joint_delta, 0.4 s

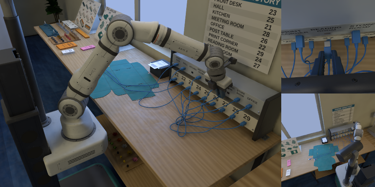R joints 34 29 83 19 48 -44, 637 -327 166, 42 0 -91, 0 -100 0, 14. Torso joints 353. Base. Camera -147 -878 745, 45 71 -55, 84 -54 0

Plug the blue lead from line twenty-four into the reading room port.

R497514476498510502486 B500500500
